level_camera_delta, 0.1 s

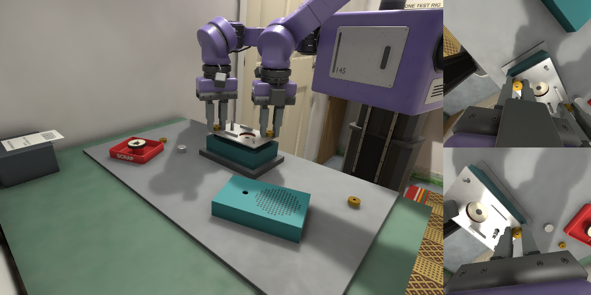R -10 229 637, 0 100 0, -96 0 -29, 21. L 124 230 602, 0 100 0, -100 0 -6, 21. Base. Camera 325, 1 42 91, 100 -2 0

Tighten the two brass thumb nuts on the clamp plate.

R499500500500500500492 L500499501500501500492
